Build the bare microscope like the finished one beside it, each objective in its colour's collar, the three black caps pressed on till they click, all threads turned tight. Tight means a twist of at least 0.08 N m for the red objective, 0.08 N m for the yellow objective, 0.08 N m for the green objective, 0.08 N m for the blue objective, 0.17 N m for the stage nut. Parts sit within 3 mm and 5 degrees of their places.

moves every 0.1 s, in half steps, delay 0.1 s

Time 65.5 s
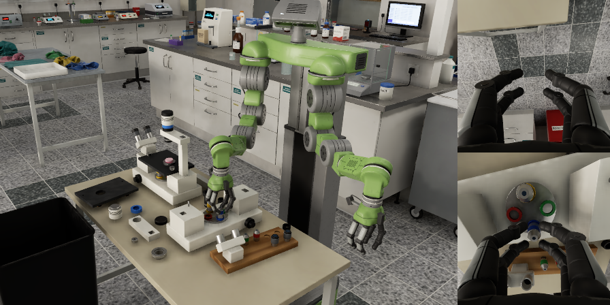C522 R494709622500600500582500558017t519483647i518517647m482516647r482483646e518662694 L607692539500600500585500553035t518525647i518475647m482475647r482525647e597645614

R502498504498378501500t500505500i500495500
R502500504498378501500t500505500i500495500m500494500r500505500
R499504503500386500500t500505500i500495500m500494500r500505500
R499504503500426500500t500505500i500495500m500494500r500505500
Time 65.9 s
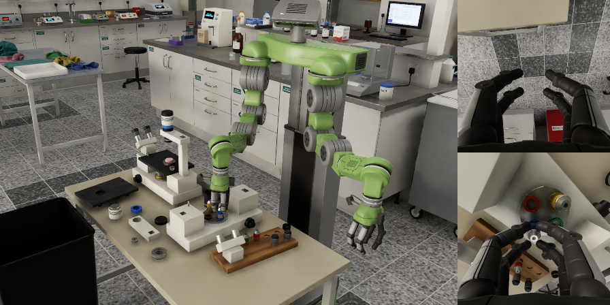C522 R494709622500600500509500600006t519489647i518511647m482511647r482488647e518658695 L607692539500600500585500553035t518525647i518475647m482475647r482525647e597645614

R499500503498478501500t500505500i500495500r500505500
R499500503500542500500t500501500i500498500m500497499r500501500
R496498502500592500500t500509496i500487494m500486493r500513494
R494498505500618500500t500519489i500473484m500472483r500527484
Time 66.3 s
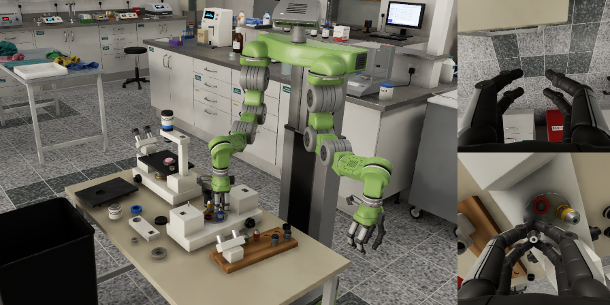C522 R494709622500600500488500599000t519494647i518508647m482507648r482492647e518658695 L607692539500600500585500553035t518525647i518475647m482475647r482525647e597645614

R494498507500622500500t500522487i500469480m500468479r500530481
R496498506498624501500t500514492i500478488m500477487r500521489
R496498506501624502500t500506497i500489495m500488494r500510495
R499498507500624500500t500501499i500497499m500495498r500502499
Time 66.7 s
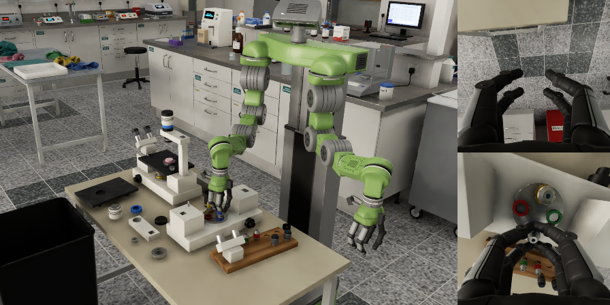C522 R494709623500600500566500575000t519496646i518506646m482505646r482495646e517662695 L608692539500600500585500553035t518525647i518475647m482475647r482525647e597645614

R499498507500624500500t500501499m500495498
R501498508500624500500i500497498
R503498507500622500500m500495497r500503498
R504500505500622500500r500503498
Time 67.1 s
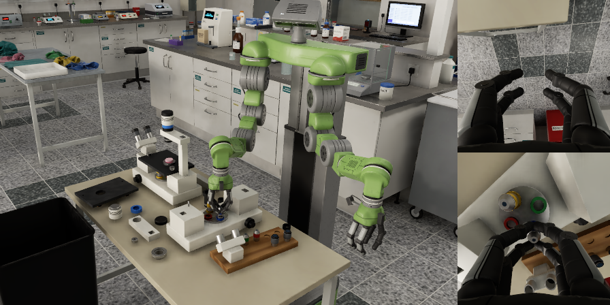C522 R494709623500600499600500498000t519494646i518506646m482506647r482493646e517666695 L607692539500600500585500553035t518525647i518475647m482475647r482525647e597645614

R504500505502624499500
R506498504502624499500t500502499
R508498503500624500500
R507498501500622500500
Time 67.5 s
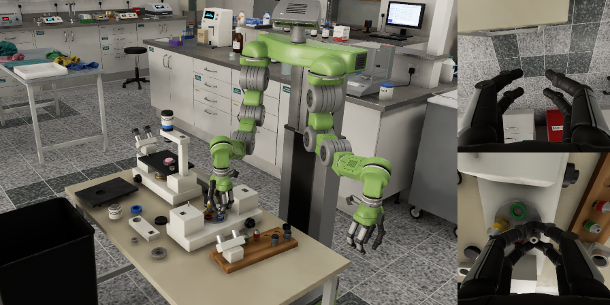C522 R495709623500600500563500422000t519494646i518507646m482507647r482494645e517669693 L607692539500600500585500553035t518525647i518475647m482475647r482525647e597645614

R506500499499624498500
R506500499499624498500
R506500499499624498500m500494498
R505500498499624498500
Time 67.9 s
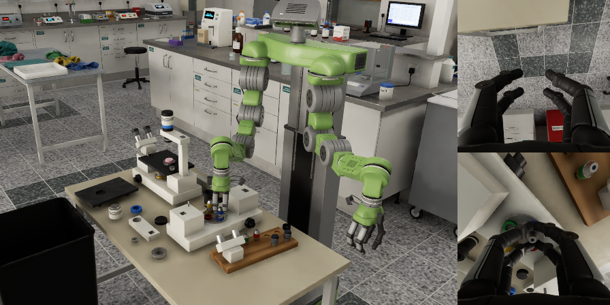C522 R494709622500600500482500402000t519494646i518507646m482507647r482495645e517672692 L607692539500600500585500553035t518525647i518475647m482475647r482525647e597645614

R505500496499622498500r500501500
R505498498499614498500
R505498498499604498500m500493497r500498501
R507498497499578498500m500493497r500497501
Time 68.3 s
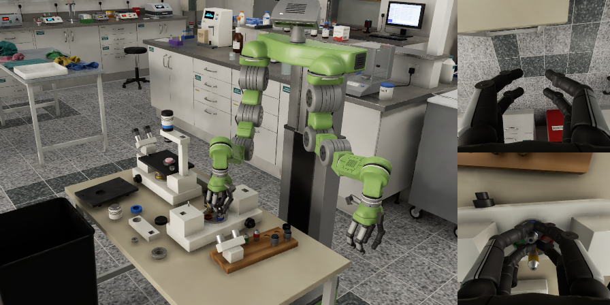C522 R493709621499600500414499449000t519494646i518507646m482509648r482498644e516675690 L607692539500600500585500553035t518525647i518475647m482475647r482525647e597645614

R509496496499540498500
Rr500494502
R509496496499502498500m500492496
hold
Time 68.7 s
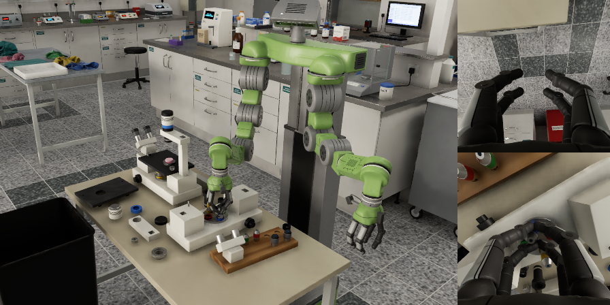C522 R493709622500600500402500482000t519494646i518507646m482511648r482500642e516675690 L607692540500600500585500553035t518525647i518475647m482475647r482525647e597645614

Rm500493497
Rr500494503
Rt500501499i500498499m500495498r500493503
Rt500495500i500504500m500502499r500487504
Rt500490501i500510501m500509500r500481505
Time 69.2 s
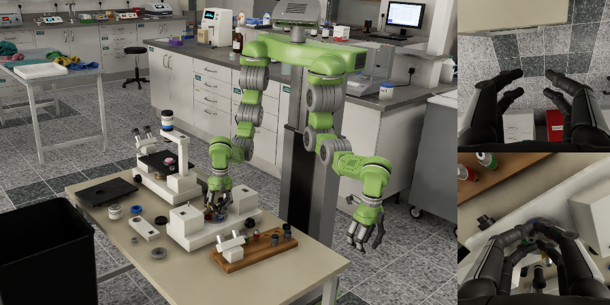C522 R493709622500600500402500482000t519493646i518507646m482510647r482499641e516675689 L607692540500600500585500553035t518525647i518475647m482475647r482525647e597645614

Rt500489501i500511501m500511500r500479505
Rt500493500m500508500r500478506
Rt500498500m500503500r500478508
Ri500501500m500499500r500478508
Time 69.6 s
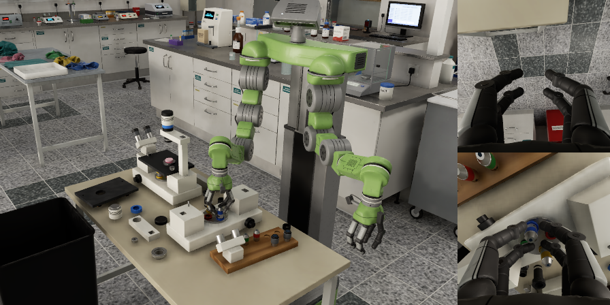C522 R493709622500600500402500482019t519482647i518517647m482520647r482494641e516675689 L607692540500600500585500553035t518525647i518475647m482475647r482525647e597645614

Rr500477509
Ri500499500r500475509
Rm500499500r500474510
Rt500501500m500499500r500472510
R514500496m500499500r500470509
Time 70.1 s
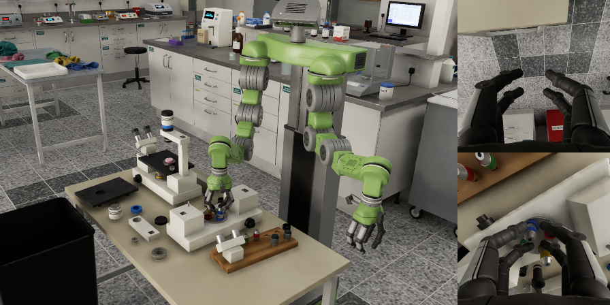C522 R493708622499600500402500482019t519482647i518517647m482519647r482493642e516674689 L607692540500600500585500553035t518525647i518475647m482475647r482525647e597645614

R513484494m500499500r500469509
R513464494r500468508
R508454499498476501500m500499500r500494501
R508458503498444501500r500514496
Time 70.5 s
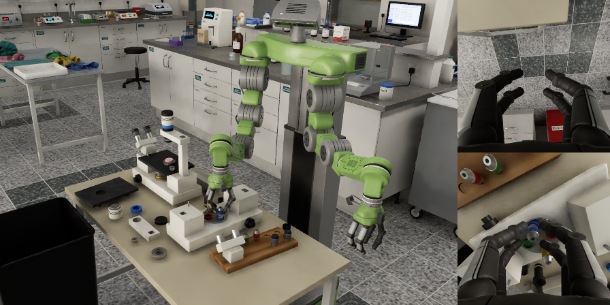C522 R494705620500600500402500482018t519483647i518517647m482518647r482466652e516670689 L608692539500600500585500553035t518525647i518475647m482475647r482525647e597645614

R508468503500422500500r500518495
R513472499500412500500r500513496
R516474493500408500500
R522476490500408500500
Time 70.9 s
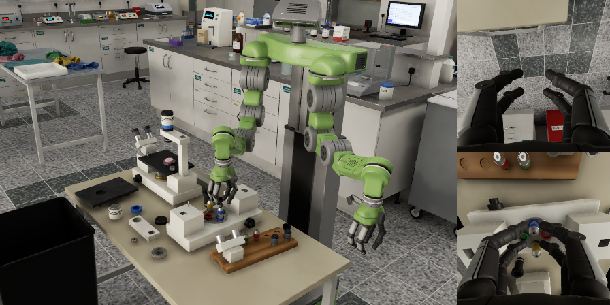C522 R496699620500600500417500444018t519483647i518517647m482517647r482479648e517663689 L608692539500600500585500553035t518525647i518475647m482475647r482525647e597645614

R524480489500410500500
R526484490500410500500
R526488489500408500500
R527490488500408500500
